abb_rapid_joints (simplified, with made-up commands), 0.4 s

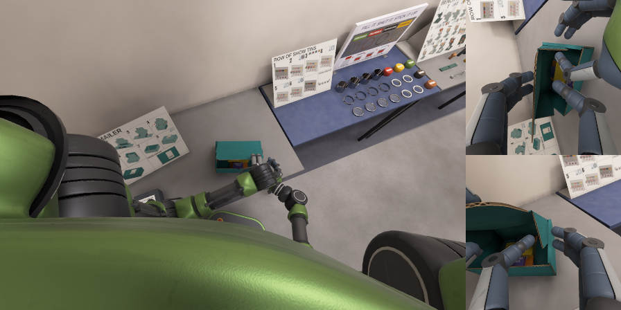R joints -4 -20 82 97 -59 -7, 440 -60 152, 86 37 -34, 33 -93 -17, 26, tips 0 -22 145, 12 21 147, -12 21 146. L joints -53 -8 108 -9 -95 66, 399 -10 220, 74 19 -64, -63 -16 -76, 29, tips 0 23 145, 12 -23 147, -12 -23 147. Torso joints 834. Base. Camera 87 13 1015, 37 9 -92, 24 -97 0
T_ROB_R: MoveAbsJ [-3.7,-20.0,81.7,97.2,-59.1,-7.5], v10, fine, tool0;
T_ROB_R: g_MoveTo 26.3;
T_ROB_R: Set_thumb [0.0,-22.5,145.4];
T_ROB_R: Set_index [11.5,20.8,146.7];
T_ROB_R: Set_middle [-11.5,21.1,146.3];
T_ROB_L: MoveAbsJ [-52.9,-8.4,107.7,-9.1,-95.4,65.8], v10, fine, tool0;
T_ROB_L: g_MoveTo 28.7;
T_ROB_L: Set_thumb [0.0,23.1,145.0];
T_ROB_L: Set_index [11.5,-22.6,147.1];
T_ROB_L: Set_middle [-11.5,-22.8,146.9];
Set_torso [833.8];
Set_base [0.0,0.0,0.0];

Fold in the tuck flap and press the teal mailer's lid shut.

T_ROB_R: MoveAbsJ [15.7,-13.1,75.2,79.8,-84.0,-19.1], v200, fine, tool0;
T_ROB_R: g_MoveTo 26.7;
T_ROB_R: Set_thumb [0.0,-22.5,145.3];
T_ROB_R: Set_index [11.5,21.2,146.8];
T_ROB_R: Set_middle [-11.5,21.0,146.4];
T_ROB_L: MoveAbsJ [-53.4,-8.5,107.0,-8.9,-94.8,66.7], v10, fine, tool0;
T_ROB_L: g_MoveTo 28.1;
T_ROB_L: Set_thumb [0.0,23.0,145.1];
T_ROB_L: Set_index [11.5,-20.8,146.4];
T_ROB_L: Set_middle [-11.5,-22.7,146.7];
Set_base [0.1,-0.1,0.0];
